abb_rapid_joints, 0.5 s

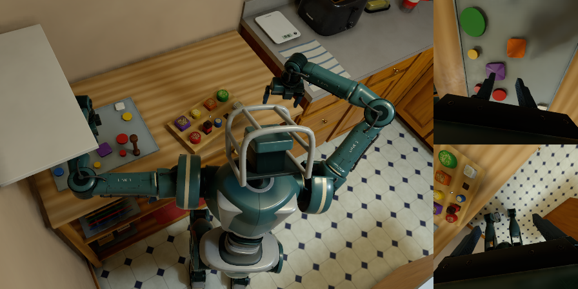R joints 149 29 -122 101 -41 86 -125, 386 -123 291, 1 0 -100, 0 -100 0, 110. L joints 75 99 -71 90 93 -93 104, 316 602 96, 1 0 -100, 92 38 1, 44. Torso joints 334. Base. Camera -431 215 1299, 52 -8 -85, 0 -100 10
T_ROB_R: MoveAbsJ [148.9,28.7,-121.7,100.7,-41.5,86.3,-124.5], vmax, fine, tool0;
T_ROB_R: g_MoveTo 110.0;
T_ROB_L: MoveAbsJ [74.7,99.4,-71.1,90.3,92.7,-93.2,103.9], vmax, fine, tool0;
T_ROB_L: g_MoveTo 43.8;
Set_torso [333.8];
Set_base [0.0,0.0,0.0];

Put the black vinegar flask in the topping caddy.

T_ROB_R: MoveAbsJ [148.9,28.7,-121.7,100.6,-41.5,86.4,-124.6], vmax, fine, tool0;
T_ROB_L: MoveAbsJ [76.2,101.1,-73.2,72.1,91.6,-93.1,96.5], vmax, fine, tool0;
Set_base [0.0,0.1,0.0];
